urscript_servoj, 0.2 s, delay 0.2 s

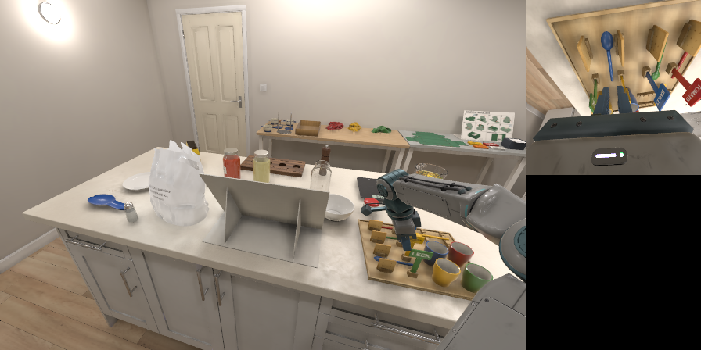R joints -106 -41 -114 94 -62 77 -62, 486 -354 92, -8 -37 -92, 93 -37 7, 14. Torso joints 470. Base. Head -6 27. Camera 15 140 601, 88 -9 -46, -10 -99 0
servoj([-1.8449, -0.7229, -1.9973, 1.6412, -1.0839, 1.3423, -1.0775])
rq_move(222)
set_torso([0.470])
set_base([0.000, 0.000, 0.0000])
set_head([-0.1037, 0.4759])

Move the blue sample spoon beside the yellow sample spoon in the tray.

servoj([-1.8573, -0.7680, -2.0293, 1.6899, -1.1396, 1.2888, -1.0242])
